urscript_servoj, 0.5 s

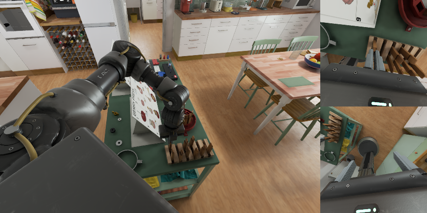R joints 136 38 -84 139 -81 49 -162, 321 -216 494, 0 0 -100, 0 -100 0, 110. L joints 87 33 -115 117 -66 -14 40, 422 229 111, 0 0 -100, 75 -66 0, 5. Torso joints 919. Base. Head 38 46. Camera 113 50 735, 54 43 -72, 62 -78 0
servoj([2.3678, 0.6576, -1.4704, 2.4333, -1.4139, 0.8499, -2.8290]) # right
rq_move(0) # right
servoj([1.5131, 0.5750, -2.0147, 2.0371, -1.1567, -0.2530, 0.6990]) # left
rq_move(243) # left
set_torso([0.919])
set_base([0.000, 0.000, 0.0000])
set_head([0.6698, 0.8106])

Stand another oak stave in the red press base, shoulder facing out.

servoj([2.3687, 0.6591, -1.4692, 2.4358, -1.4128, 0.8511, -2.8268]) # right
servoj([1.6011, 0.5886, -1.9763, 2.1200, -1.2191, -0.1797, 0.7736]) # left
rq_move(255) # left
set_base([0.000, 0.000, -0.0004])
